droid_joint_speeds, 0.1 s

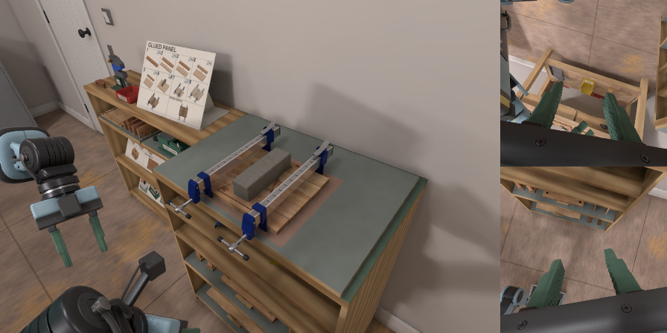R joints 151 54 -76 131 98 -94 49, 442 -198 135, 44 10 -89, 46 -88 13, 53. L joints 146 43 -84 112 -44 70 157, 415 57 139, -22 -62 -75, 98 -11 -19, 53. Torso joints 244. Base. Camera 387 -445 612, 56 56 -61, 67 -74 -6

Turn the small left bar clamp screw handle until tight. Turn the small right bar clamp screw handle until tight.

[-0.29, -0.04, 0.02, 0.11, -0.55, 0.29, -1.77, 0.52, -0.50, 0.67, 0.17, 0.61, 0.33, -1.33, 0.42, 0.52, -0.001, 0.000, 0.000, 0.00]
